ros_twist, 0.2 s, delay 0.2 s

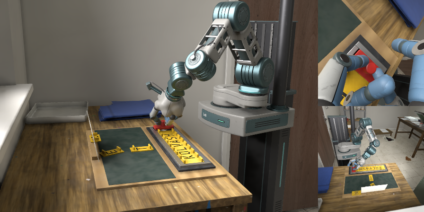R 404 34 53, -14 -64 -76, -98 22 0, 16, tips 0 -18 159, 62 0 158, 0 17 159, 24 0 98. Camera 1049 1141 425, -48 -85 -24, -87 49 1

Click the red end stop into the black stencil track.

twist: {linear: {x: -0.003, y: -0.004, z: -0.006}, angular: {x: 0.00, y: 0.00, z: -0.04}}
gripper: {position: 0.001}
thumb: {thumb_x: 0.000, thumb_y: 0.000, thumb_z: 0.000}
index: {index_x: 0.000, index_y: 0.000, index_z: 0.000}
middle: {middle_x: 0.000, middle_y: 0.000, middle_z: 0.000}
ring: {ring_x: 0.000, ring_y: 0.000, ring_z: 0.000}
